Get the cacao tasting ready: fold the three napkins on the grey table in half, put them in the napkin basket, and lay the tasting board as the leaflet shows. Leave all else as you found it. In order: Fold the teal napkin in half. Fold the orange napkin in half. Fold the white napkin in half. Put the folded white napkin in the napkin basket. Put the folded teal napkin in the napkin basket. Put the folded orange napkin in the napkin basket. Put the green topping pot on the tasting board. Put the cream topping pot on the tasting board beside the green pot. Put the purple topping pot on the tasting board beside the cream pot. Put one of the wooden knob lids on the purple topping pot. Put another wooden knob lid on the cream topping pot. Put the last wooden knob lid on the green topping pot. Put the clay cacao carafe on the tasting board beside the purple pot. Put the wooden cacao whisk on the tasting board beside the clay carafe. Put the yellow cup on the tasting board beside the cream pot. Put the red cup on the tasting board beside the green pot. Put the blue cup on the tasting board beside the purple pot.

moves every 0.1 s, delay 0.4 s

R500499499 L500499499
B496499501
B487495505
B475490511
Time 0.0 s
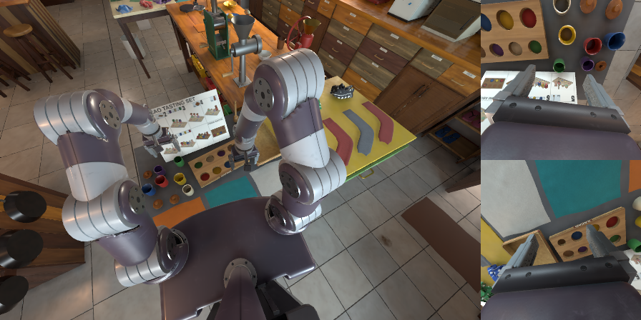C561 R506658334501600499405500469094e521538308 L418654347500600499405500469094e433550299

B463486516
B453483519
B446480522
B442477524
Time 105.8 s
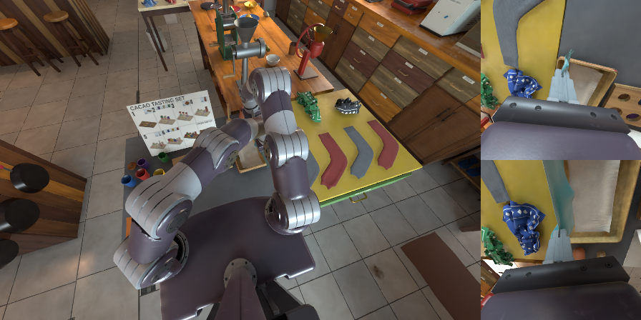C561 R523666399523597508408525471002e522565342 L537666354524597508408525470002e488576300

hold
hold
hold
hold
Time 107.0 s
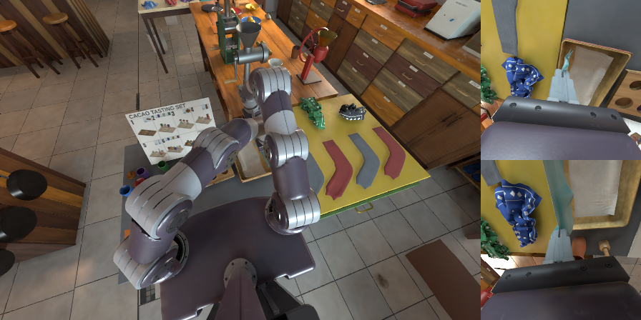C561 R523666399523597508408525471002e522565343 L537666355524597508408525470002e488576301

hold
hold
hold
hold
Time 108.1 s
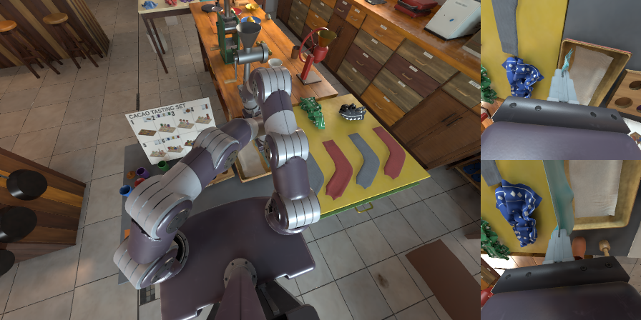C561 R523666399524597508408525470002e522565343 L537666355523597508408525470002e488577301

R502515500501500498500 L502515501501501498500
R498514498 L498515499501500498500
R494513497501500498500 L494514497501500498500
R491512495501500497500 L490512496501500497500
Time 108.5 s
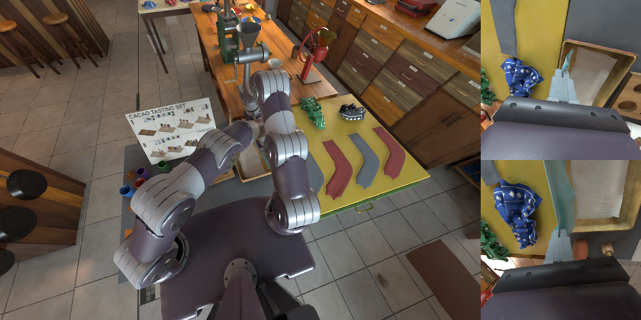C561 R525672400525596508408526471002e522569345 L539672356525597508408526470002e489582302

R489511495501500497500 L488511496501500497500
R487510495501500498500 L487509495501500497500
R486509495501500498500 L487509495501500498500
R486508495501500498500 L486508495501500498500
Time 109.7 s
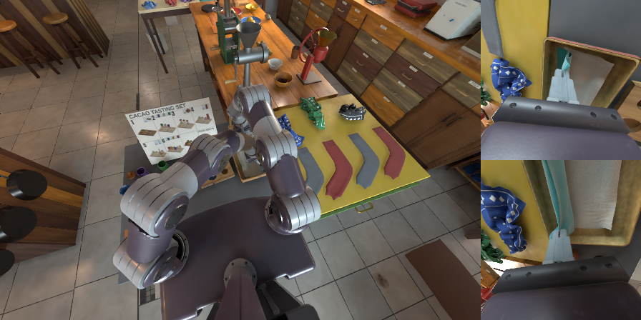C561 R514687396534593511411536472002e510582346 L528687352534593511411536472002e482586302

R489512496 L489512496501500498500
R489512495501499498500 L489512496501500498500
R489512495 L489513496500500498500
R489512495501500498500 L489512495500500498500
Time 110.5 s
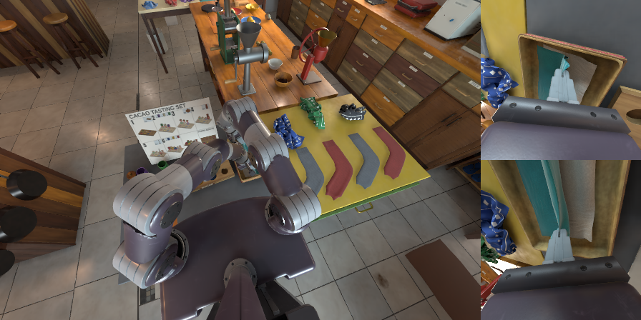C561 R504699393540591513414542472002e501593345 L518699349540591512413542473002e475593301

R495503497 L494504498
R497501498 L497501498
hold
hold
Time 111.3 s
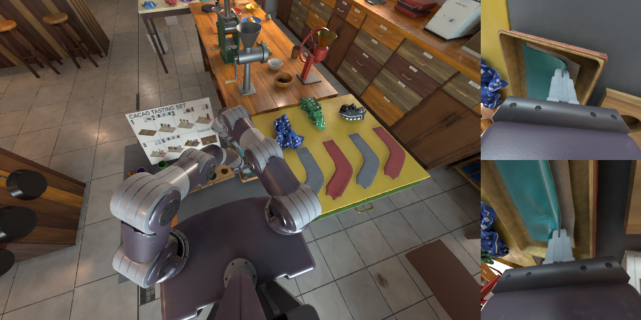C561 R499703391541590513414543473002e498599344 L513703348541590514414544473002e472597300

R500500499 L499499499
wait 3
R498497499500500500512 L498498498500500500512
R496495498500500500517 L496495497500500500517
R493493497 L493493497
R491492496 L492493496
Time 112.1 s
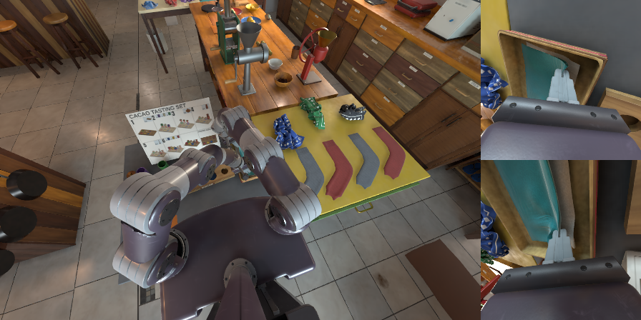C561 R499703391541590513414543473002e498599344 L513703348541590513414544473002e472597300

R491490496 L492491496
R492489496500500500505 L492490497499500500505
R494488497500500501500 L493488497499500501500
R495488498500500502503 L495488498499500502503
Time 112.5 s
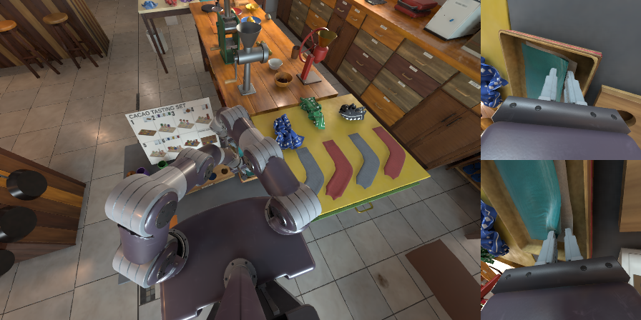C561 R497701391541590513414543473019e497597343 L511701347541590513414544473019e470594299

R496487498500500502500 L496488498500500503500
R497487497499500502503 L496488498499500503503
R497487498499500503500 L497487498499501503500
R498487499499500503503 L498487499499500503503
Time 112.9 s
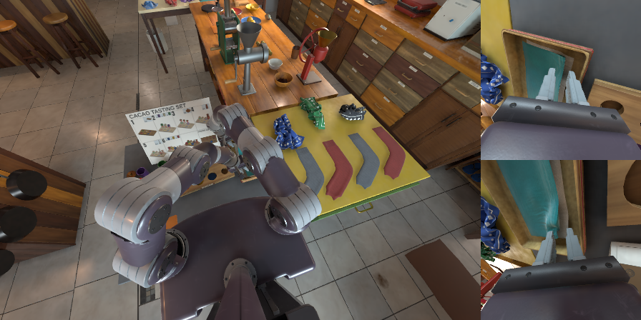C561 R494696390540591513414542473027e496593342 L508696346540591513414542472027e469589298

R499487499499500503500 L499487498499500504500
R499486499499500504504 L499487498499500504504
R499486498499500504500 L499487499499500503500
R499486498499500504500 L498487499499500503500
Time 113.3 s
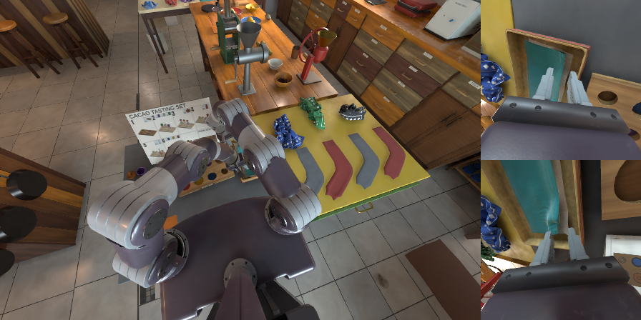C561 R492690389536593512412538472033e497588341 L506690346536593511412538472033e469584298

R499488498498500503500 L498488499499500504500
R499490499499500502503 L499490499499500503503
R499492499499500502500 L500492499499500502500
R499494499 L500494498
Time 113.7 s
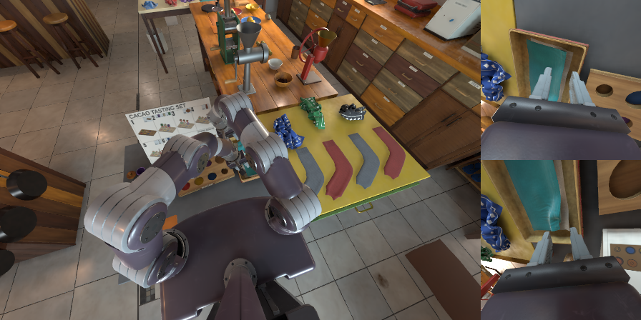C561 R492686389531594511410533471037e499582341 L506686345532594510410534471037e470578298

hold
hold
hold
hold
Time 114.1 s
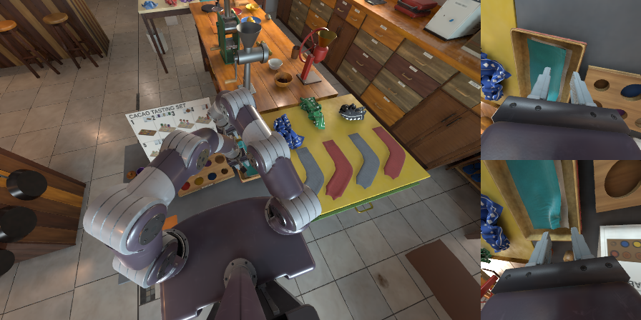C561 R492682389528595509409530471040e500579341 L506682345529595509409530471040e471575298

B494503500
B485507500
L499498497 B474512500
B464517500
B455521499
B448524499
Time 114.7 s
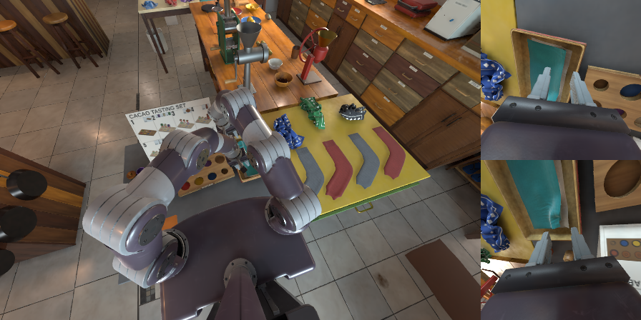C561 R492683388528596508409530471040e500579338 L505683344529595508409530471040e471575296

R500499499 B443526499
B440528499
B440528500
B441527500
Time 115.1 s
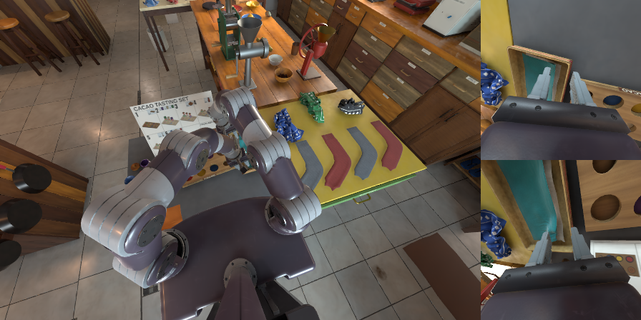C561 R492682388528595509409530471040e500579336 L506682345529595509409530471040e471575294

B446525499
B451523499
B459519500
B469515500
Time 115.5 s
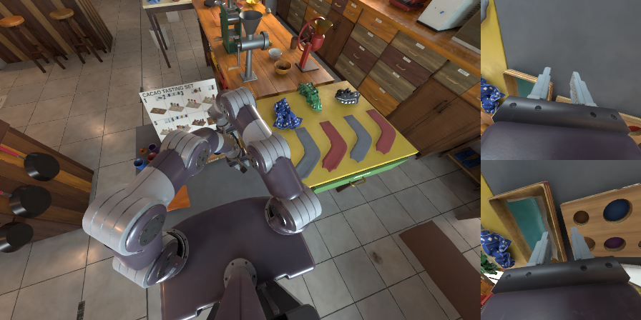C561 R492682389528595509409530471040e500579338 L505682345529595509409530471040e471575295

B479510500
B490504500
hold
hold
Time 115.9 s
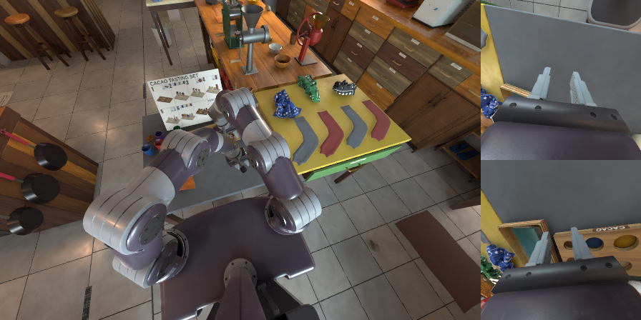C561 R492682390529595509409530471040e500579341 L505682346529595509409530471040e471575298

hold
hold
hold
R495499495500504501500 L490499493500504501500
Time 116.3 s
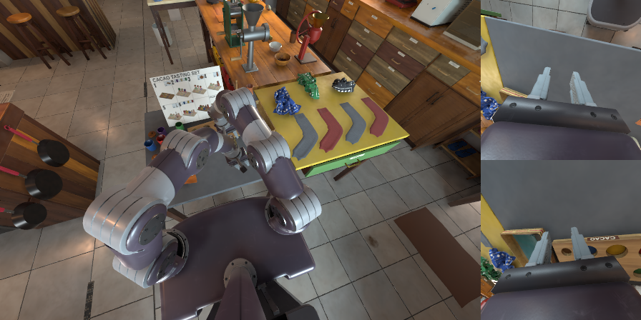C561 R492683389528595509409530471040e500579340 L505683346529595509409530471040e471575298

R491500493500508502500 L479500490500508502500
R486500490500511502500 L468501486500511502500
R483500488500514503503 L460501482500514503503
R481500486500516503500 L456501480500515504500
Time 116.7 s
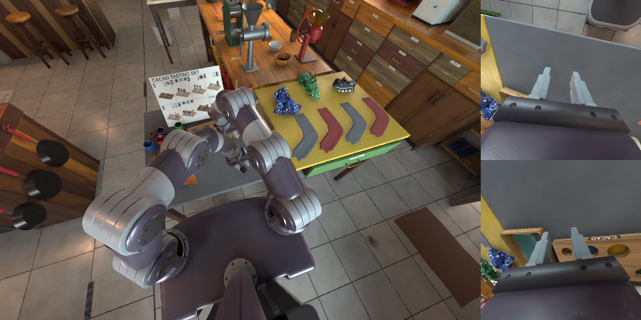C561 R492682389528595509409530471040e500579341 L505682345529595509409530472040e470575298

R481500484499516503500 L456501481499516504500
R482501483499516504500 L456502482499516504500
R482502483500516504500 L456502484500516504500
R482502482500516504500 L455502485500516504500
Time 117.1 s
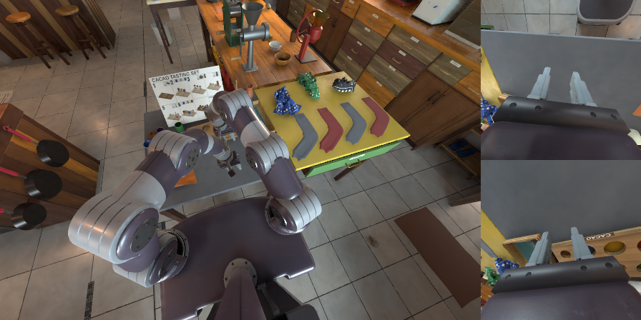C561 R485683384526597503404526491043e497580339 L489683338526596504404526491043e463572295

R482502481500515503500 L455503485500516505500
R481502480501516503500 L455503486501516505500
R481503479501516504500 L454504486501517504500
R481503479501516504500 L454504487501517504500
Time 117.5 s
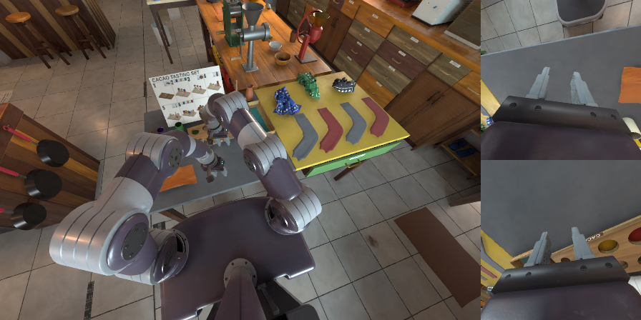C561 R478684378522598498403522512043e494580337 L473684332523597498403523511043e454570293

R480503479501517503500 L454504488501517505500
R479504477501517503500 L454504489501517505500
R479505476501517504500 L455505490501517504500
R479505475501517504500e495499495 L454506491501517504500e480507496
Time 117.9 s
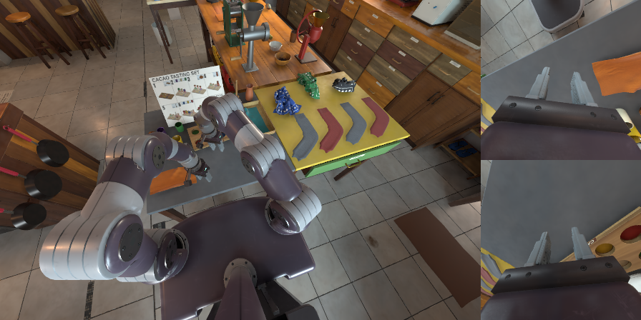C561 R469685369516599495409517537043e491579334 L451685326517598495409518538043e445570291

R478505474502517503500 L455506491502517504500
R477506474502517503500 L455506492502517504500
R476506473502517503500 L456506493502518504500
R476506473502517503500 L457507494503518504500
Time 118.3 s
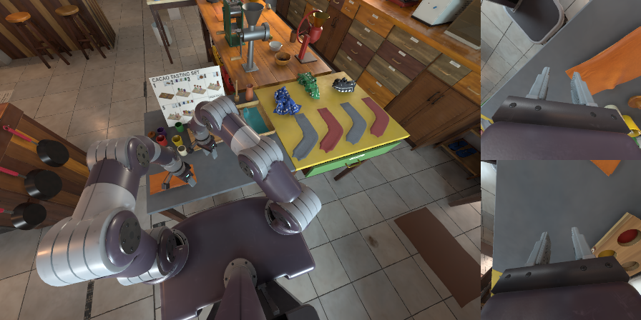C561 R460688359510599493421512560043e487579329 L432688322511599494421513559043e436572290

R476507472502517503500 L457507495503517504500
R475508472503517502500 L458507496503517504500
R475508472503517502500 L460507496503517504500
R477507474502515502500 L464507497503516503500
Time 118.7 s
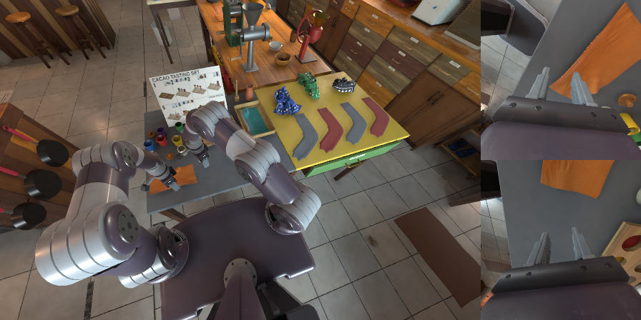C561 R451690349505600495436507576043e481579323 L416690319507600495436508576043e428574288

R480506478502513502500 L469506498502514503500
R485504483502510502500 L477504499502510502500
R491503488501507502500 L484503499501507502500
R496501493500504501500 L492501499501504502500
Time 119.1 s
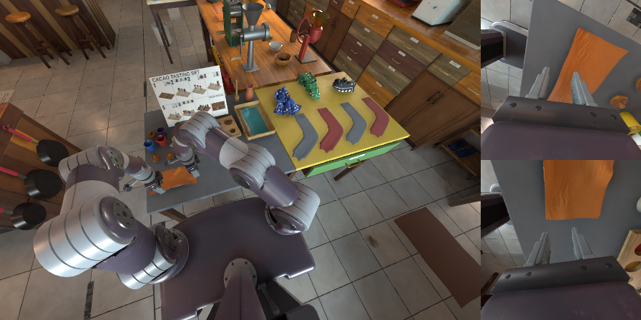C561 R439694336502600499459502591043e475582315 L397694317502600499459502591043e419579287

hold
hold
hold
hold
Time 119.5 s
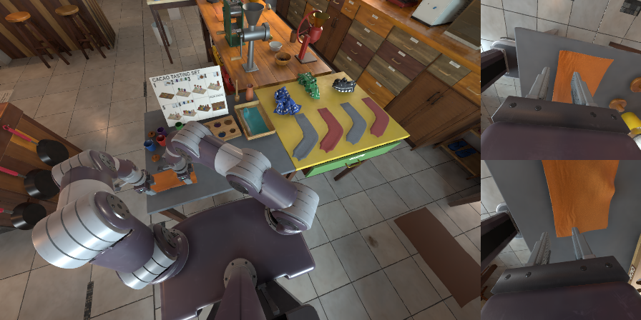C561 R434696331500600500469500595043e472583311 L389696317501600500469500595043e415581287

hold
R502499500 L502499500
hold
L502498500
hold
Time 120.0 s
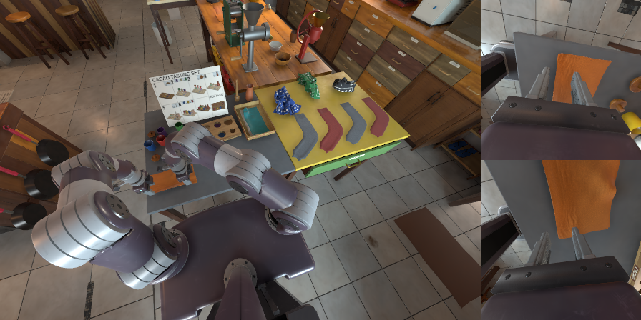C561 R434696331500600500470500595043e472583311 L389696316500600501470499595043e415581287

hold
R500502499500500500497 L501502499500500500497
R500506499 L500506499500500500493
R500509499500500500496 L500509499
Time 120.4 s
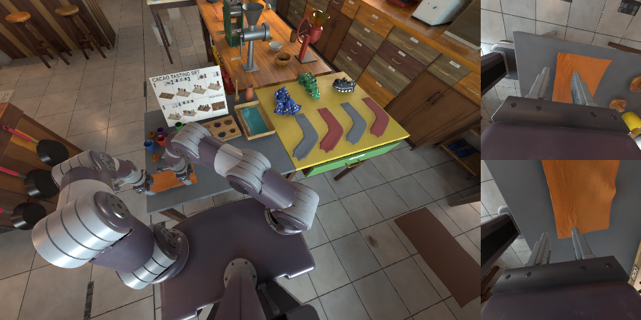C561 R434696331500600500470500595043e472583311 L389696317500600501470499595043e415581287

R500511499 L500511499500500500500
R501513499 L500513499
R501512499 L500512499
R502512499 L501511500
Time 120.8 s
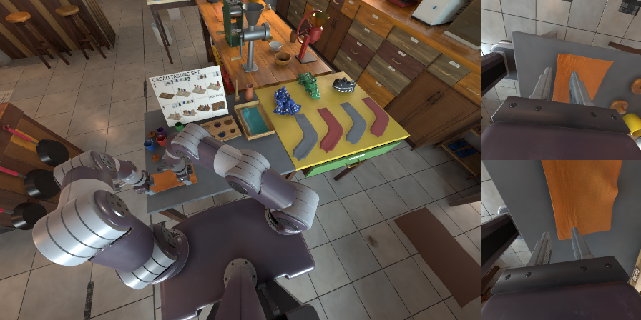C561 R434699331501600500470500595036e471586311 L389699317500600500470500595036e415583288

R501510500 L502509499
R501507500 L502507499
R501504499 L501504500
hold
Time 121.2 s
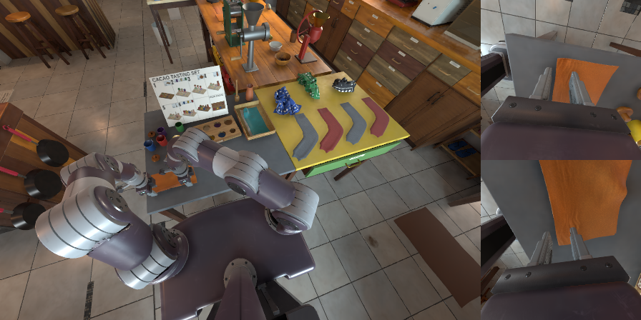C561 R434704331501600500470500595036e471591312 L389704317500600500470500595036e413587289

R501500499 L501500499
L501499499
hold
R501499500
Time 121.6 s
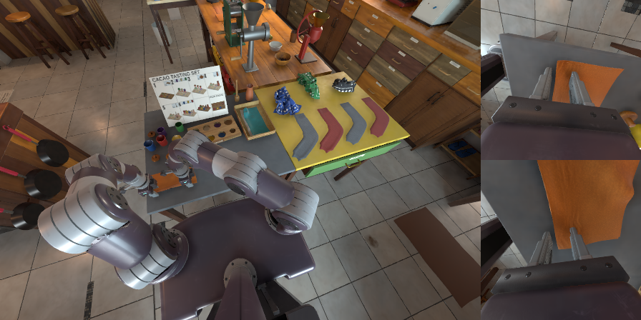C561 R434707331500600500470500595036e470593312 L389707317500600500470500595036e413589289

hold
R501500500 L501500499
R501501499
R501501499 L501500500
hold
R501501500500500501494 L501500499500500500494
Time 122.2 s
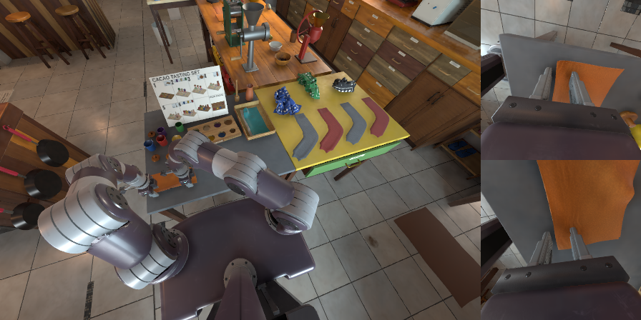C561 R434707331500600500470500595036e470593312 L389707316500600500470500595036e413589290

hold
R502501499500500500492 L501500500499500500493
R502500500 L501500501
R501501501500500500493 L501501501500500500490
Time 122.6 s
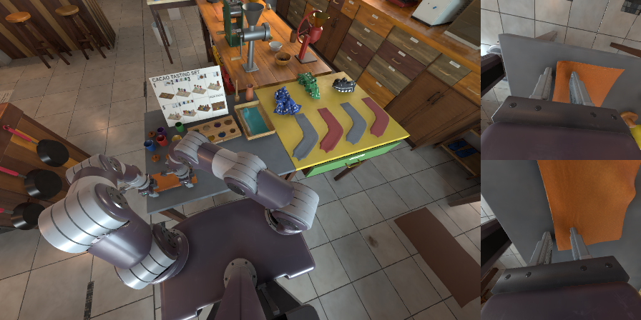C561 R433707331500600500470500595031e470594312 L389707317500600500470500595030e413590290

R501501502 L500500502500500500490
R500500503500500500492 L500500502500500500496
R500500504 L500500504
R500501504500500500492 L500500504500500500495
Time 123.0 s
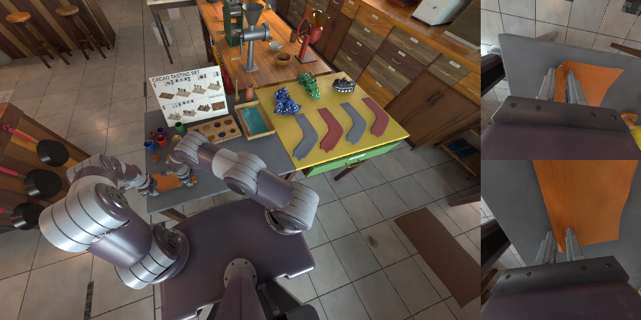C561 R433707332500600500470499595016e470594312 L389707317500600500470500595013e413590290

R500501504 L500500504500500500495
R500500504 L499500504
hold
R501500502
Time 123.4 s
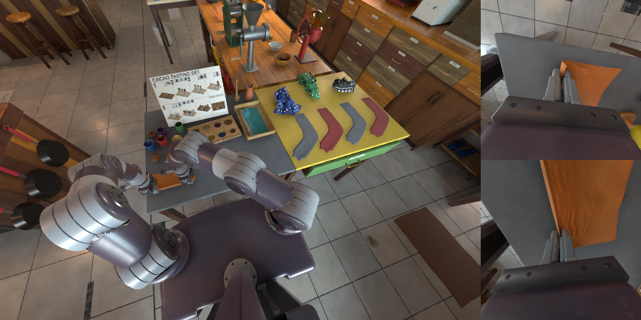C561 R433707333500600500470500595002e470594313 L388707319500600500469500595002e412590291

hold
R501500501500500500500
hold
hold
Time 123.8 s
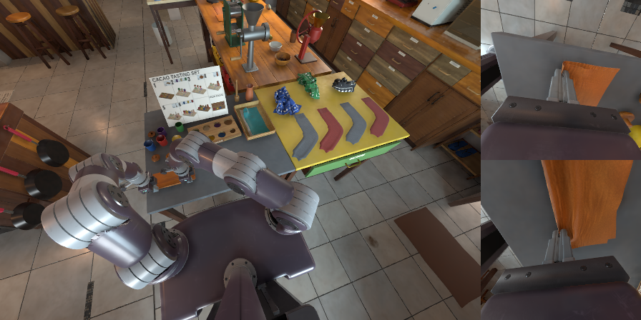C561 R432707334500600500470500595002e470595313 L388707319500600499469501595002e412591292

R500493502 L500493503
R499484504 L500484505
R499474507 L499475508
R498468508 L499469509
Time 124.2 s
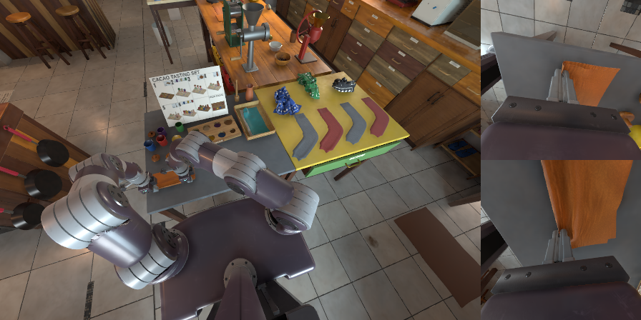C561 R432707334500600500470500595002e470595314 L388707320500600500469500595002e412591292

R497467510 L499467511
R497468512 L498468513
R497468515 L497469514500500500500
R499469516500499500500 L499470513
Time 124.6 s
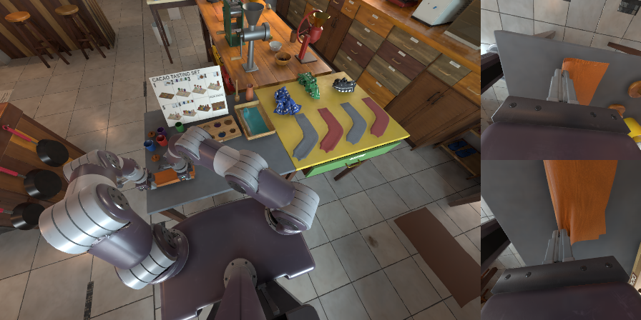C561 R431698337500600500470500595002e472588314 L387698322500600500470500595002e414584290

R506475515499497500500 L508474510500497500500
R513480515499494499500 L517479507499494499500
R521485516499491499500 L526484504499491499500
R526488516499490499500 L532488502498490499500
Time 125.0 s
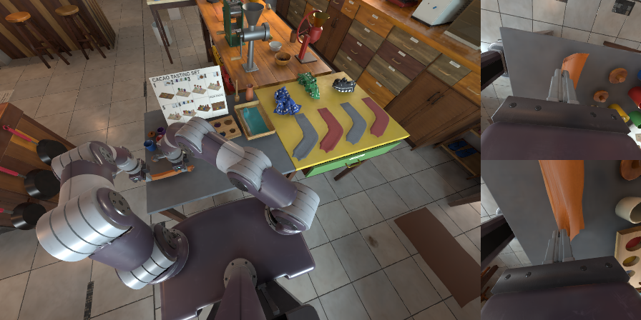C561 R430685343500600500469500595002e475581315 L386685328500600500470500595002e416577290

R528490516499489499500 L535490500498489499500
R528490517499489499500 L536491500498489499500
R527490516499489499500 L536491500499489498500
R526491515499489498500 L535491500499489498500
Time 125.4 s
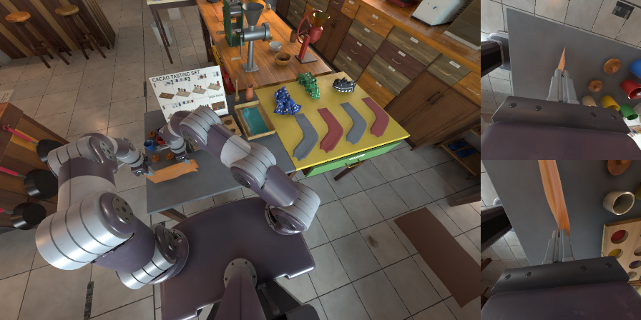C561 R437678350501600498458502591002e480575319 L395678331500600499458501591002e422571290

R525491515499490498500 L535490501499489498500
R525490515499490499500 L536491501498490498500
R525490515499489499500 L536491501498490498500
R525491514499489498500 L536491501499489498500e516496497
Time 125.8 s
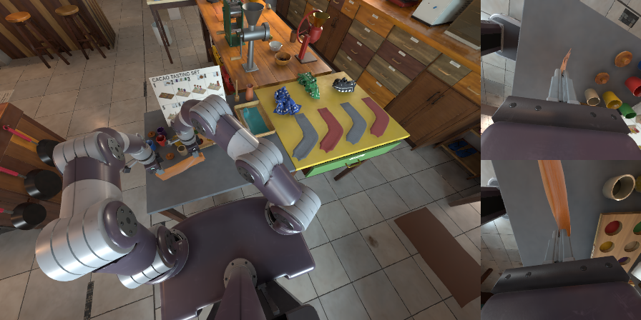C561 R448674357502600497444504583002e486571324 L409674331502600497444504583002e429566290

R524491514499490498500 L536491501499489498500e516496497
R524491514499490498500 L536492502499490498500e515496499
R523493514499490498500 L535493502499490498500e514497501
R523495513499490498500 L536496502499489498500e514499501
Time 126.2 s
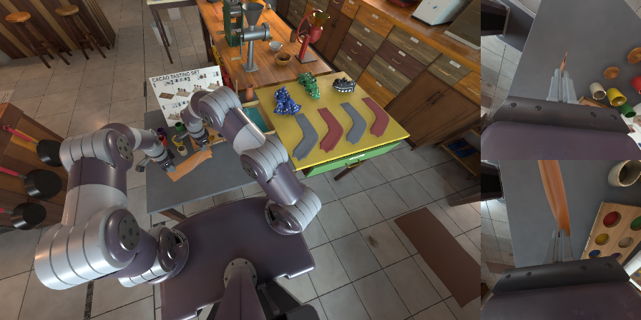C561 R458670363504600495432506573002e491568327 L424670332504600495432506573002e436563289

R522496513499490499500 L536496503499489498500
R522496513499490499500 L536496503499490498500
R522496513499490498500 L536496503499490497500
R522496512500490498500 L536496503499490497500
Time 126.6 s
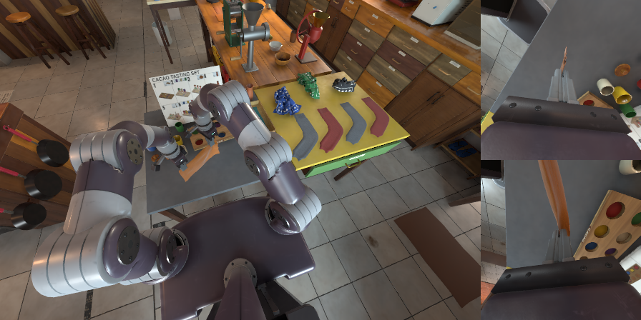C561 R468668371508600494421510560002e496567331 L441668334507600495421509560002e443562288

R522497512500489498500 L536497504499490498500
R521497511500490498500 L536498504499490498500
R521498511500490498500 L536499504500490498500
R521499511500490498500 L536500505500490497500
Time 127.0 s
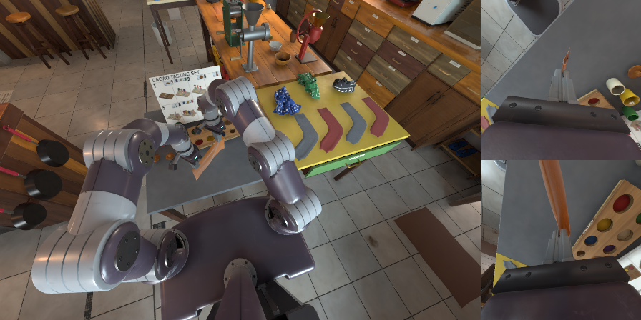C561 R476667376510599494414512549002e501566334 L454666336510599494414511549002e449561289

R521499511500490498500 L536500505500490497500
R520499510500490498500 L536500505500490497500
R520499510499490498500 L536499505500490498500
R520499510500490498500 L535500505499490498500
